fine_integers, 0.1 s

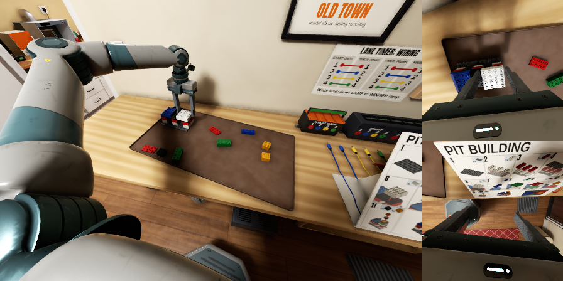R 416 -437 253, 0 0 -100, 0 -100 0, 128. L 648 396 75, 0 0 -100, 5 -100 0, 72. Base. Head 23 46. Camera 129 31 499, 64 27 -72, 39 -92 0
41603,-43666,25283,-31404,-4,41,12800,64775,39627,7549,-31364,-754,30,7242,0,0,0,4025,7945

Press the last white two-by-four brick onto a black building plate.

41569,-43668,25292,-31403,-3,55,12800,64664,39615,7590,-31440,-750,-28,7324,-1,8,6,4022,7945
